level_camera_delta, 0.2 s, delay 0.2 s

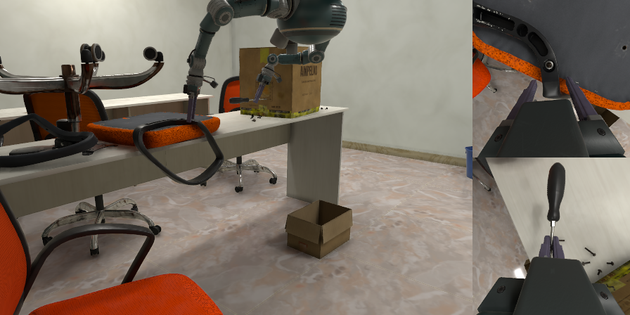R 101 208 1990, -40 91 -13, -31 0 95, 5. L -192 229 1537, -16 99 1, 7 0 100, 60. Camera 1075, 0 25 97, 100 1 0

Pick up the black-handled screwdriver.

R500500500500500500495 L500500501500500500460
